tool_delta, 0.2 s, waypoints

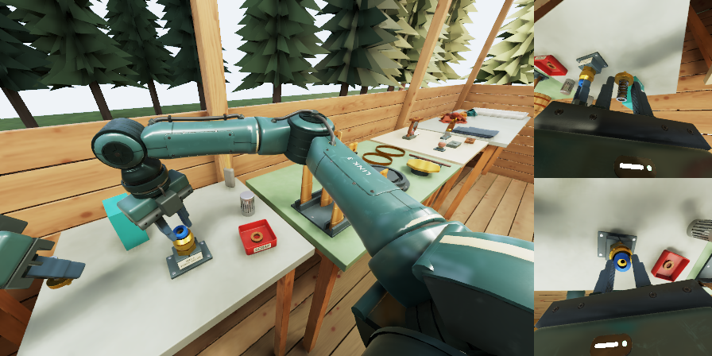R -194 296 296, 9 98 15, 53 -18 83, 30. L -297 243 161, 0 88 48, -100 0 0, 30. Base. Camera 1200, 0 50 87, 100 0 0

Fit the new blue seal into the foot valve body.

R500507503502500501504 L499500500500500499496 B500500500
